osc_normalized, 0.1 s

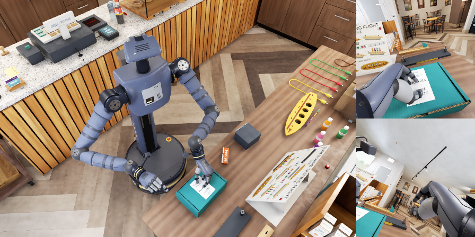R 590 -233 198, 83 33 -44, 47 -2 88, 4, tips 15 33 125, 15 61 125, 6 44 74, -10 40 66, -21 39 60. L 633 -46 99, 23 -43 -87, -95 -28 -11, 12, tips 16 -28 124, 15 -67 126, 7 -44 74, -10 -40 66, -21 -39 60. Base. Camera 1031 -444 1349, -52 35 -78, 58 82 -2

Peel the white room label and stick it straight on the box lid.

[0.013, -0.029, 0.018, 0.000, 0.000, 0.000, 0.91, 0.000, 0.000, 0.000, 0.000, 0.000, 0.000, 0.000, 0.000, 0.000, 0.000, 0.000, 0.000, 0.000, 0.000, 0.000, 0.000, 0.000, 0.000, 0.000, 0.000, 0.000, 0.70, -0.001, 0.006, 0.002, 0.000, 0.000, 0.000, 0.000, 0.000, 0.000, 0.000, 0.000, 0.000, 0.000, 0.000, 0.000, 0.000, 0.000, 0.000]
